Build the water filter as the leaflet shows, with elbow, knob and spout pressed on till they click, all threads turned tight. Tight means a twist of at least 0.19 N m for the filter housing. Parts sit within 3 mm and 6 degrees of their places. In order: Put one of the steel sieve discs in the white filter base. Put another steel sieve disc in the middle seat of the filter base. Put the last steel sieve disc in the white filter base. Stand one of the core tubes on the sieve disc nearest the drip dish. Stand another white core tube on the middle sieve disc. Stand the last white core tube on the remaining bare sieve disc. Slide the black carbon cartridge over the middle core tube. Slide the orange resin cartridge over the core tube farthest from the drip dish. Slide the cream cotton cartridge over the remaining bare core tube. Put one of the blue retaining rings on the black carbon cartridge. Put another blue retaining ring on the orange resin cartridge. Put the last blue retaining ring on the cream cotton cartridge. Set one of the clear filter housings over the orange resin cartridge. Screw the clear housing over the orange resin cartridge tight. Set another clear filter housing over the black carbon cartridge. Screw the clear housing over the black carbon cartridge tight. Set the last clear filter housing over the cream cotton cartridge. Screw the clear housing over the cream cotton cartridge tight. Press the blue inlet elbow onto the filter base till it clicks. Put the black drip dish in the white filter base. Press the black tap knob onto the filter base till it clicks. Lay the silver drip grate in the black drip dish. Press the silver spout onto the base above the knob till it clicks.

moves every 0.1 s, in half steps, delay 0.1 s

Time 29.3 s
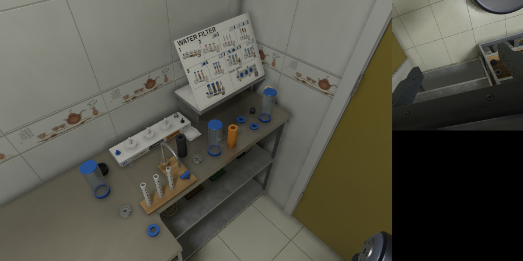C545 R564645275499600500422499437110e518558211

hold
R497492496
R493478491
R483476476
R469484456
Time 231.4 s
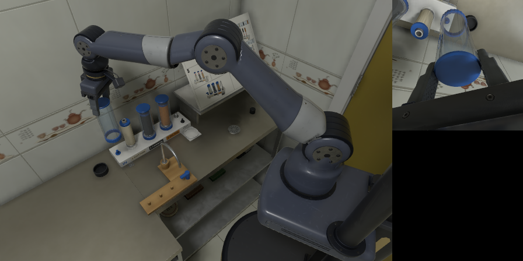C545 R424626412480598503479499402057e516563385

R521470561502466500500
R519478561500470500500
R512494548500476498500
R506504533500482500500
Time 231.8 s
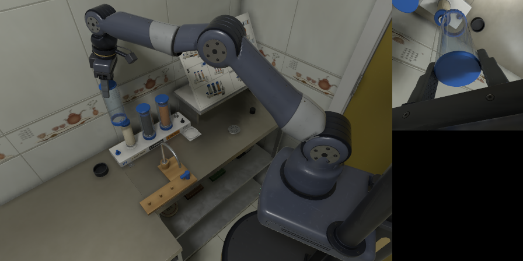C545 R429619427480598498507499400057e517567394

R504508519500488500500
R503506510
R502504504502498500500
hold
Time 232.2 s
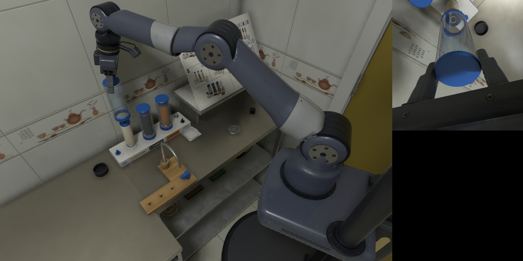C545 R429621430481598496514499401057e516569396

hold
R506512499
R506526497500498500500
R506530497
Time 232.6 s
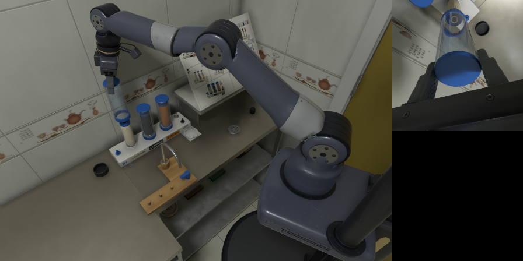C545 R429623430481598497515500401057e517568395

R504534498
R502544498
R502558500
R504572500
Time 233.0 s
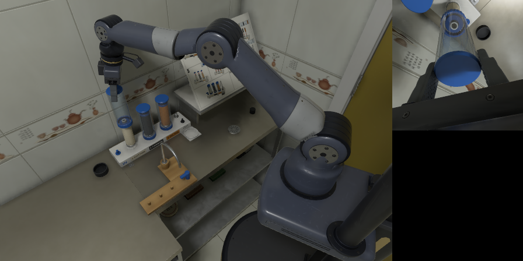C545 R430632430481598497516500401057e517568395

R504584500
R502584500
R502578498
R504560498
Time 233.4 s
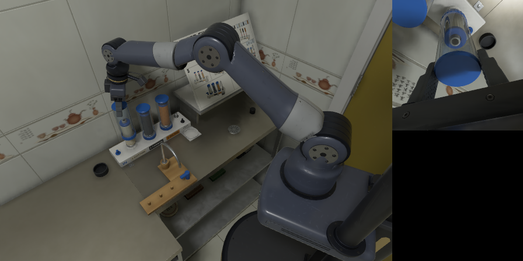C545 R430649430481598497516500401057e515572396

R504542498
R502524500
R502512500
R504504500498500500500
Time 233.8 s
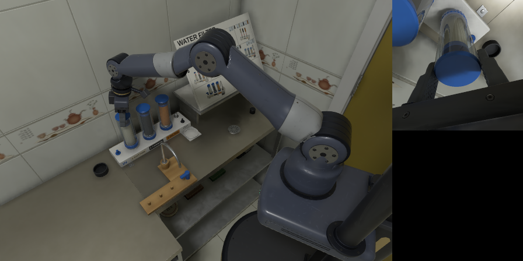C545 R429660430480598497515500401057e513575397

hold
hold
R502498500500500500500
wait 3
R502498498500500500512
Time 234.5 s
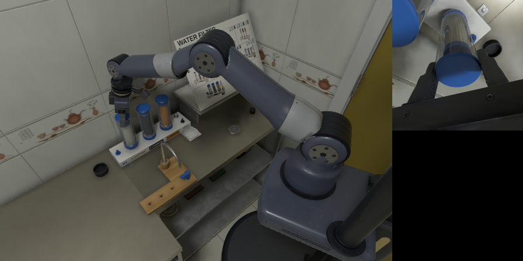C545 R429660430480598497515500401057e513575397

hold
hold
hold
hold
R504500500500500496500
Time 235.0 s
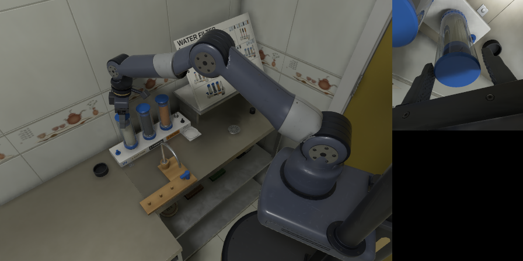C545 R429660430480598497515500401069e513575397

R508500499501500488500
R508500499502500480500
R506500499503500476500
R506500499505500478500
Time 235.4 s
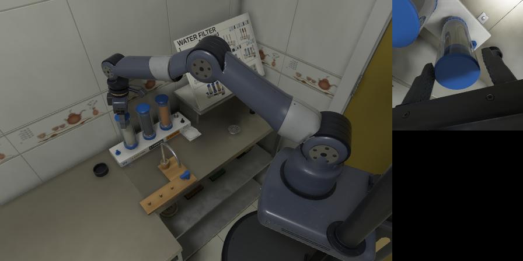C545 R430660430493600498515499401069e509582397

R506498499504498486500
R504496500501478494500
R502498502500450498500
R502500500500422498500
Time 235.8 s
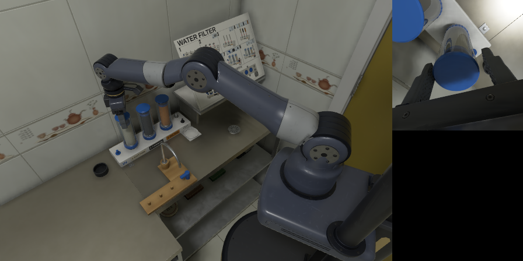C545 R431660430500600499533499406069e507587397

R502498500500402500500
R502498500500392500500
R504498500502392500500
R502500498502392500500
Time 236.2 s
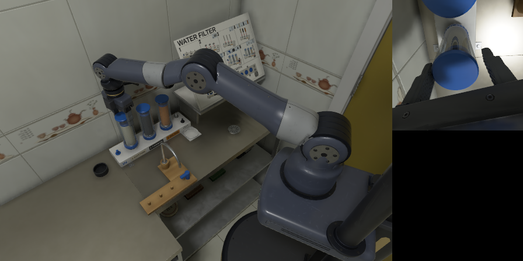C545 R431660430501600499585499447069e507588397

R502498500500392500500
R502498500500408500500
R504498500500426500500
R502498500500454500500
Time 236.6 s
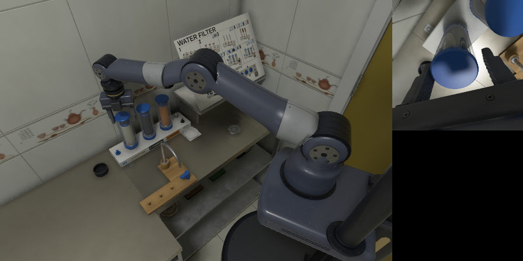C545 R431660430501600500597499525069e507587397

hold
hold
hold
R500498500500504500483
R498498500500514500500
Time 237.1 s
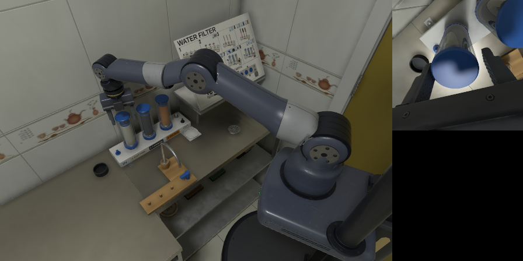C545 R431660430501600500595500532069e507588397

R500498500500548500500
R502498500500582502500
R502498500500602502500
R502498500500608500500
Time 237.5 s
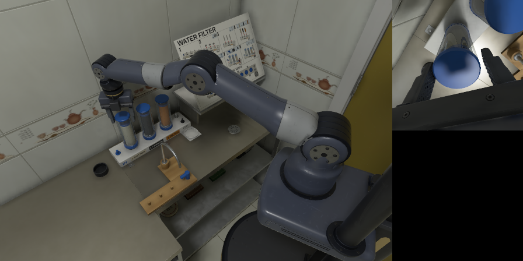C545 R430660430500600500599500488059e506588397

R504498500500610500500
R506498501500608500500
R506498501500608500500
R506498501500610500500
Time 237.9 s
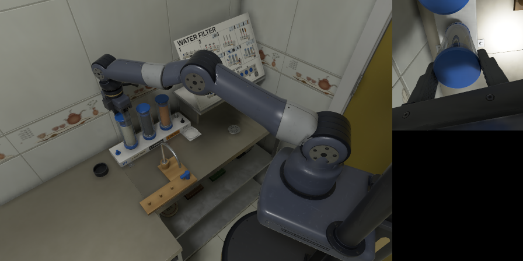C545 R429660430500600500567500426057e506588397

R506498501498610502500
R506498499500610502500
R506498499500610502500
R506498497498608500500
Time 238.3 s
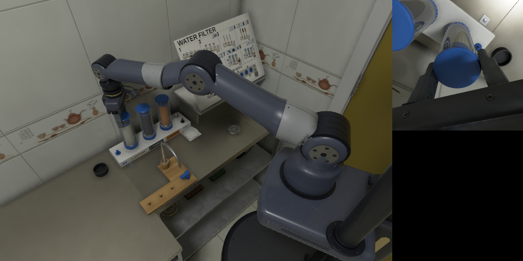C545 R429660431500600500480500402057e506588397

R506498497498610500500
R506498497498610502500
R506498497498610502500
R505498495498610502500
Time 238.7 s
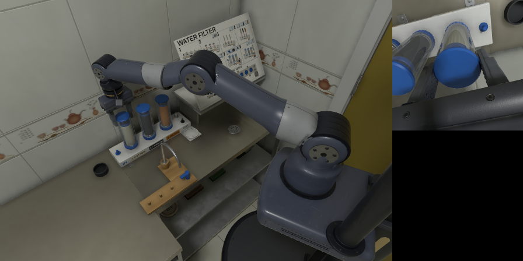C545 R429660431500600501420500441057e506588397

R505498495498610502500
R505498495498610502500
R503498494498608504500
R503498494500608504500
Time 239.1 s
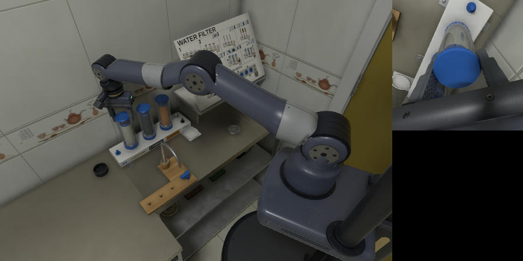C545 R430660431501600501405501530057e506589397

R503498494500608504500
R500498496500608504500
R500498496500604504500
R500498496502594504510
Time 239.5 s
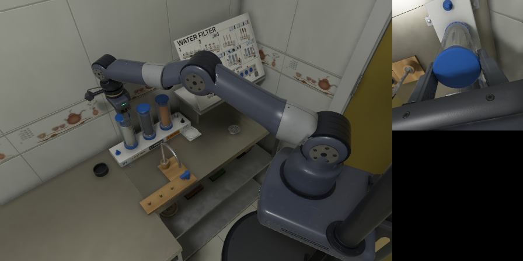C545 R430661431501600500457501590057e506589397

R500498498502556504500
R500498500502510502500
R500498502500458500500
R500500500500416500500
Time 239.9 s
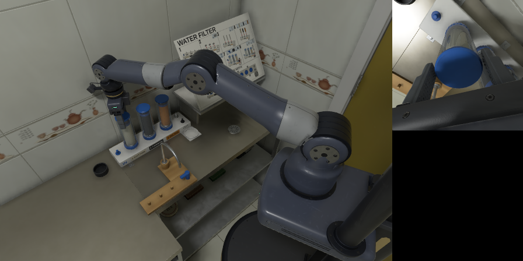C545 R430660430500600500488500599067e506588397

R502498500500396500500
R504496498500392500500
R502498500500390500500
R502498500500390500500
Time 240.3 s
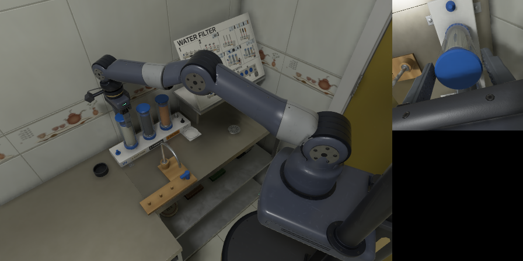C545 R430660430500600500426500567067e506588397

R502500500500392500500
R502498500500392500500
R504498500500390500500
R504498500500392500500
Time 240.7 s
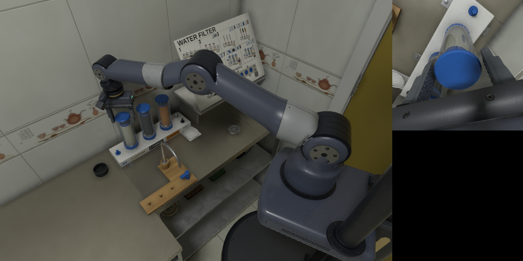C545 R430661430500600500400500490067e506588397

R502498500502390500500
R502500498502390500500
R502498498500390498500
R502498500500390498500
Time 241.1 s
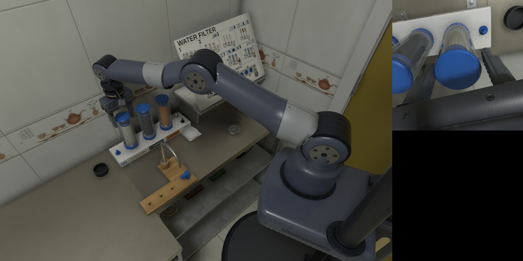C545 R430661430499600500439500420067e507588397

R502498500500390500500
R504498500500390500500
R504498500500392500500
R502498500502390500500
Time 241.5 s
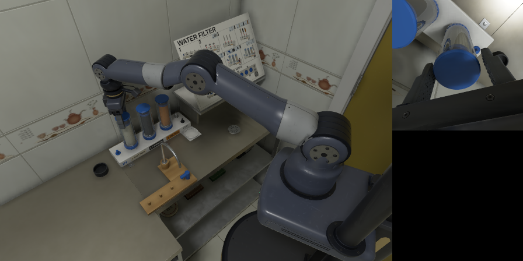C545 R430661430500600499518499402067e506588397

R502498500502392500500
R502498498500390500500
R502498500500390498500
R502498500502390500500
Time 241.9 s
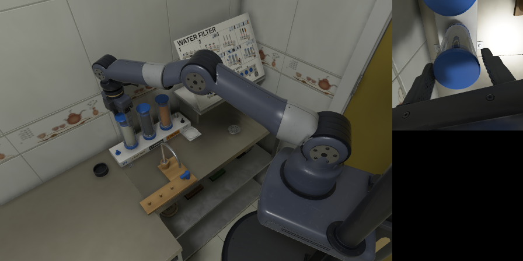C545 R430661430500600499590500456067e506589397

R502498500500394500500
R502498500500402500500
R502500500500438500500
hold
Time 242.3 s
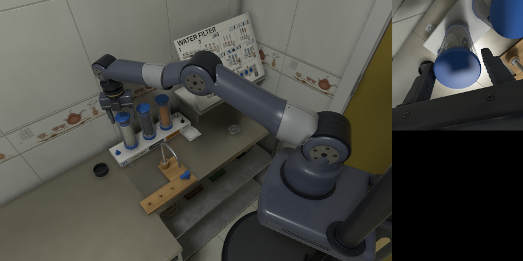C545 R430661430500600500596500528067e506589397

hold
hold
R502498500500504500485
R502498500500514500500
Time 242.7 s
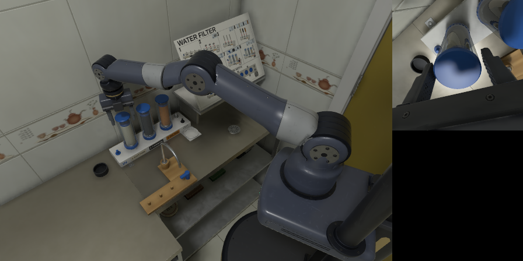C545 R430661430500600500595500531067e506589397

R504498500500548500500
R502498498500582502500
R502498500500600502500
R502498500500606502494
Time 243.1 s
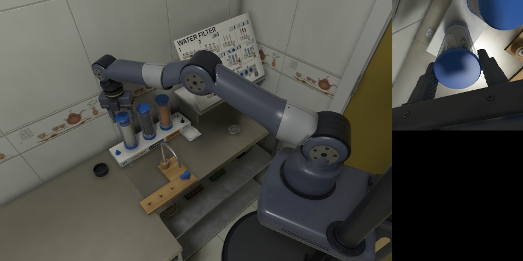C545 R430661430501600500598499478057e506589397

R504498500500610502500
R504498498500610502500
R504498498500610502500
R504498498500610502500
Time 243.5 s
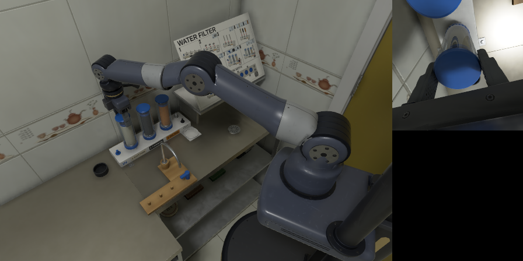C545 R430661430501600500550499413057e506589397

R504498498500610502500
R504498498500610502500
R504498498500608502500
R504498498500610502500
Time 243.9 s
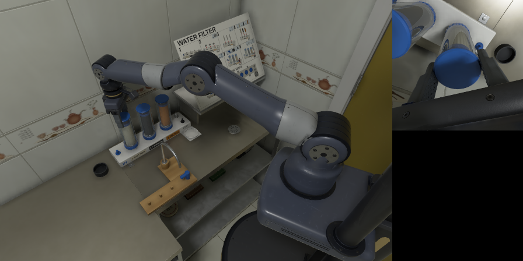C545 R430661431500600499470500405057e506589397

R504498498500612502500
R504498498500608502500
R504498497500608500500
R504498497500610502500
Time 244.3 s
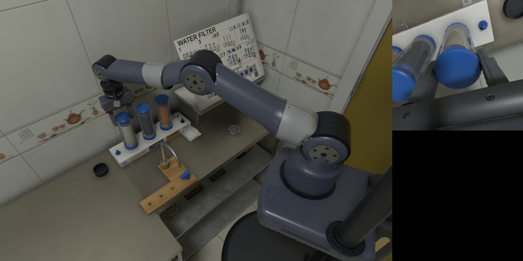C545 R430661431500600500414500449057e506588397

R504498497500608502500
R502498496498608502500
R502498496498610502500
R502498496500610502500
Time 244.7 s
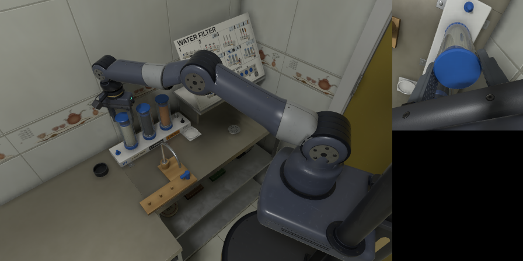C545 R430661431501600500408500540057e506589397

R502498496500608502500
R502498496500608504500
R502498498500604504500
R502498498500594504510
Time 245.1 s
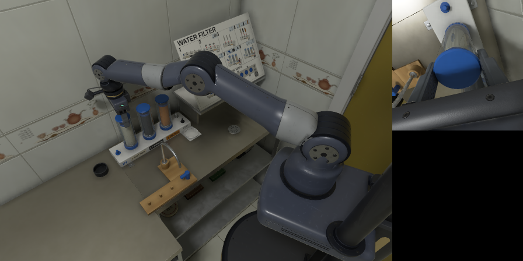C545 R430661431501600500466500594057e506589397

R502498498502556502500
R502498498502512502500
R500498500500460502500
R500500500500422500500
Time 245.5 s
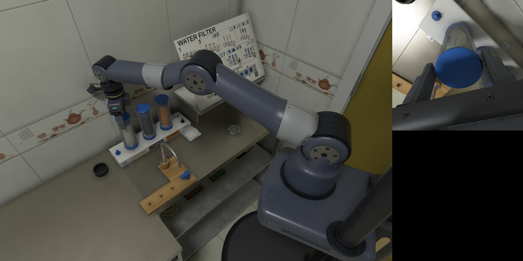C545 R430661430500600500476500597067e506588397

R502500500500402500500
R502498500500394500500
R502496502500390500500
R502498500502390500500
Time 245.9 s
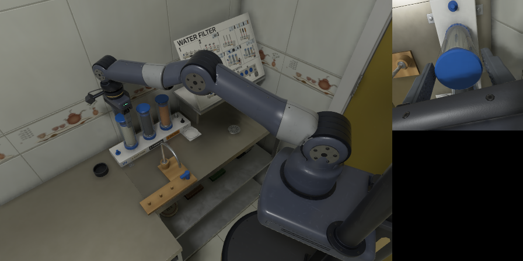C545 R430661430500600500415500552067e506589397

R502498500502392500500
R502498498500390500500
R504500500500390498500
R504498500500390498500
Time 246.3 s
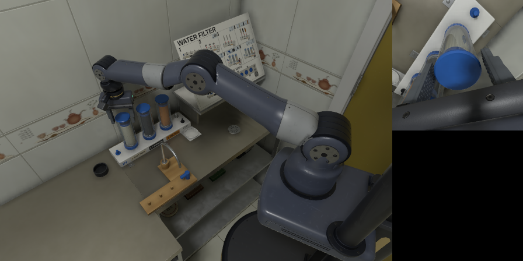C545 R430661430500600500404500473067e506588397

R502498500500390500500
R502498500500390500500
R504498500500392500500
R502498498500390500500
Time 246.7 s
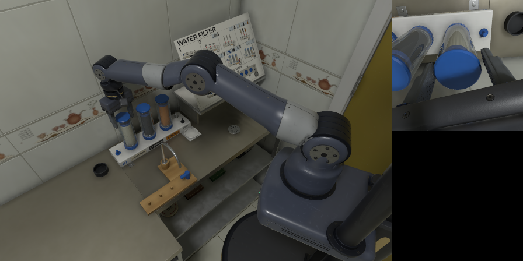C545 R430661430500600500455500411067e506589397

R502498500502390500500
R502498500502390500500
R502498500500390498500
R504500498500390498500
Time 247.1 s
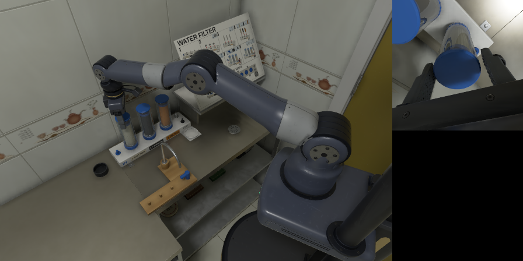C545 R430661430500600500536500407067e506589397

R502500500500392500500
R502496500500392500500
R502498500502392500500
R502498500502392500500
